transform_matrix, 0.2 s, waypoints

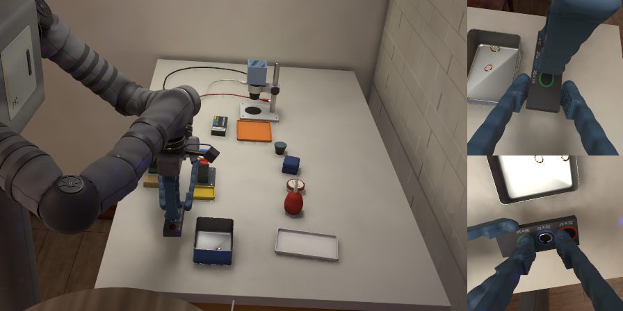R 473 -131 111, 5 0 -100, 1 -100 0, 26. L 473 -81 86, 6 -70 -71, -100 -3 -5, 39. Camera 610 -1240 944, -1 85 -52, 100 5 7
right matrix: 0.999 0.013 0.050 0.473 0.013 -1.000 0.004 -0.131 0.050 -0.004 -0.999 0.111; gripper: 0.026
left matrix: -0.016 -0.998 0.056 0.473 -0.710 -0.028 -0.704 -0.081 0.704 -0.051 -0.708 0.086; gripper: 0.039

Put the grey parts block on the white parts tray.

right matrix: 0.998 0.013 0.059 0.473 0.013 -1.000 0.005 -0.141 0.059 -0.004 -0.998 0.133
left matrix: -0.016 -0.998 0.056 0.473 -0.709 -0.028 -0.705 -0.081 0.705 -0.051 -0.707 0.087; gripper: 0.030
